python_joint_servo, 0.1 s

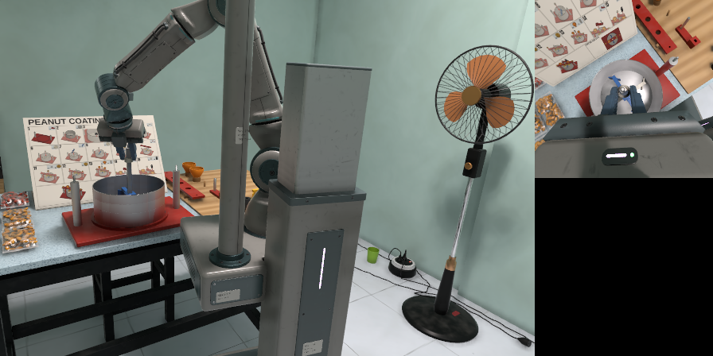R joints -59 14 7 119 -46 52 112, 349 339 206, 53 -15 -84, -26 -96 0, 21. Torso joints 401. Base. Camera -785 360 489, 89 -36 -29, -35 -93 7
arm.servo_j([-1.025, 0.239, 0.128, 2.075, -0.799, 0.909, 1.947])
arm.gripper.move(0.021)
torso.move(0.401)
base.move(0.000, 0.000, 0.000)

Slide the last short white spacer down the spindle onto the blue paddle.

arm.servo_j([-1.043, 0.311, 0.109, 2.119, -0.877, 0.830, 2.062])
arm.gripper.move(0.001)
